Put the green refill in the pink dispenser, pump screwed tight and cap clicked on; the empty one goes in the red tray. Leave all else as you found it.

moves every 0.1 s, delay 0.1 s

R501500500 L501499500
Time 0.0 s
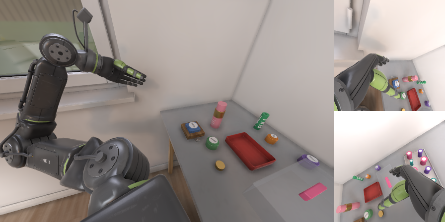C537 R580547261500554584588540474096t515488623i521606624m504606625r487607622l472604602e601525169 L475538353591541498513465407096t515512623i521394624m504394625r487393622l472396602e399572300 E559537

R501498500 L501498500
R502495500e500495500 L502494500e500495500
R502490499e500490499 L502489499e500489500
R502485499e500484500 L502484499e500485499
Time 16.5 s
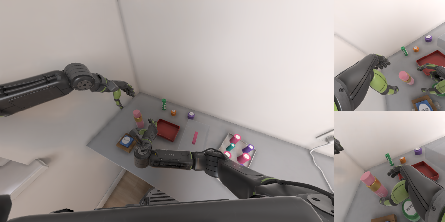C550 R466636338445550567577499564074t515502624i524591626m506592625r490541566l479539559e547620281 L451602351504600500455502411071t515497624i521410625m504410625r488409622l473408608e379549279 E497549

L511529508500505505500
L504520502500504501500
L500510499501510500500
L500502498501519500500
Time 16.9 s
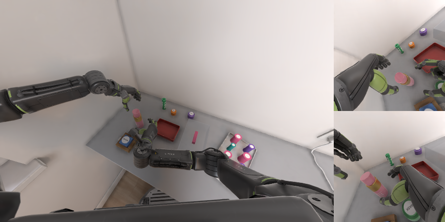C550 R465635338445550567577499564074t515502624i524591626m506592625r490541566l479539559e546619282 L453612354500600500442500419071t515497624i521410625m504410625r488409622l473408608e382552283 E497550

L501499498500528500500
L501499499500533500500
L500498500501537501500e508519508
L500498499501541501500
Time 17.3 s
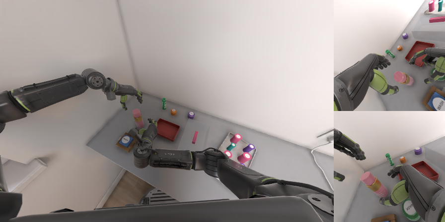C550 R466636338445550567577499564074t515502624i524591626m506592625r490541566l479539559e547620282 L453612354500600500410500457071t515497624i521410625m504410625r488409622l473408608e384557284 E497550

L500499498501545501500
L500499499501547500500
L500498500500548500500
L501498500500548501500
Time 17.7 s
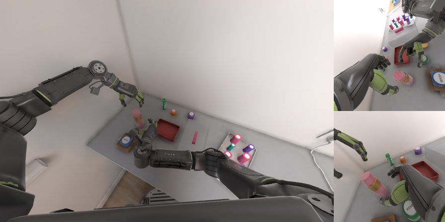C550 R466636338445550567577499564074t515502624i524591626m506592625r490541566l479539559e547620281 L452612353501600500401501517071t514497624i521410625m504410625r488409622l473408608e395562294 E497550

L501499499501545501500e541494527
L500499499501536501500
L500498499501525501500
L500499499500513501500
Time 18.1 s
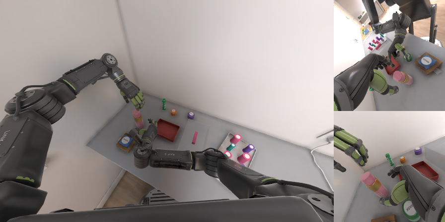C550 R465636338445550567577499564074t515502624i524591626m506592625r490541566l479539559e546620281 L452612353501600500426501567071t514497624i521410625m504410625r488409622l473408608e409560303 E497550

hold
hold
hold
hold
L502498498
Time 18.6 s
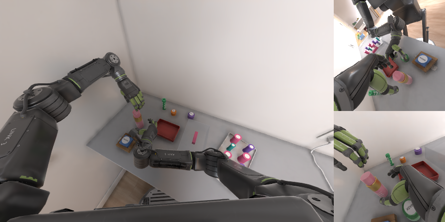C550 R465636338445550567577499564074t515502624i524591626m506592625r490541566l479539559e546620281 L452612353500600500426500568071t515497624i521410625m504410625r488409622l473408608e410560304 E497550

hold
L502498498
hold
L501498499
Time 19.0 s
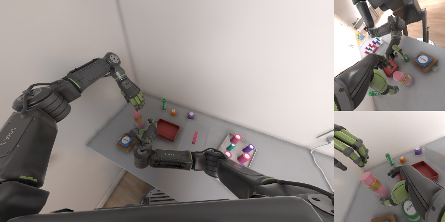C550 R465636338445550567577499564074t515502624i524591626m506592625r490541566l479539559e546620281 L452612353500600500426500568071t515497624i521410625m504410625r488409622l473408608e410560303 E497550

hold
R501500500 L501501498
R498504504500500501500 L503508497
R495509511 L503517495501501500500
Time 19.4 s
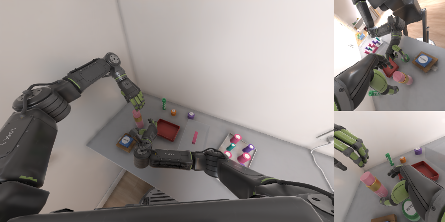C550 R465637339445549567577500564074t515502624i524591626m506592625r490541566l479539559e546620281 L453614353500600500426500568071t515497624i521410625m504410625r488409622l473408608e410561303 E497550

R490514518500499501500 L503527495e501510500
R487517522 L503533496t501490500i500509500m500508500r500508500l500511501
R486516521 L503535498t500486500i500513500m500512500r500512500l500515501
R486513518t500510500i500492500m500491500 L501535499t500487500i500513500m500512500r500512500l500514501
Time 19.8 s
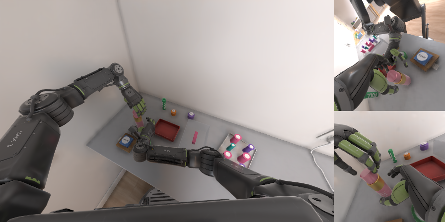C550 R459644348444549567576500565074t515502624i524591626m506592625r490541566l479539559e540618282 L454627351500600500427500568057t515489624i521417625m504416625r488416622l473417609e411567303 E497550

R489509514t500513500i500489500m500488500 L500528499t500489500i500512500m500512500r500512500l500512500
R493506509t500513500i500489500m500488500 L501518499t500491500i500512500m500512500r500512500l500510500
R497502504t500512500i500489500m500488500 L501507499t500501500i500505500m500506500r500506500l500503500
Rt500510500i500488500m500489500 L501502499500500501500t501485497i500506498m500502498
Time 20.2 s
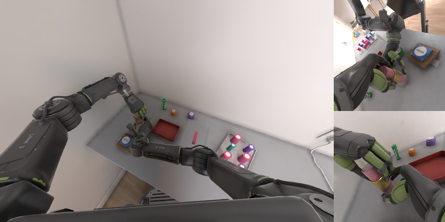C550 R456648353444549567576500564047t515516624i524579626m506578625r490541566l479539559e535616283 L454636352501600500427500569042t515484625i521427626m504426626r488430622l473430609e413571303 E497550

Rt500509500i500487500m500489500 Lt502469491i499512496m500505497l500497500
R501500499t500501500i499498500m501500500 Lt504460487i499517495m500507497
R500502499t501517497i498492498m500495498r500500498l500500499 L501502498t503463488m500509498
R499503499t503532490i498486495m500488495r500500497l501500497e498498503 L502503498500497500500t503463487i499522494m501513497r500503500l500503500
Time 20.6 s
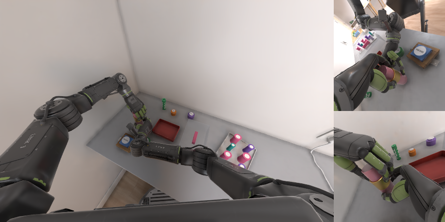C550 R456648353444549567576500564042t515518625i524575626m506574625r490541566l479539559e535616283 L453636352500600500427500568039t515480624i521426625m504425625r488429622l473427609e414572303 E497550

Rt503539487i498481495m499483494e499497503 L502502498500490500500
Rt503536488i498480495r500500497 L502502498500480500500i499522495
Rt503538486i497477494m499480493r500500497l500500498 L502503498500469500500e469502484
Ri497476494l500500498 L503502498500463499500t508463487
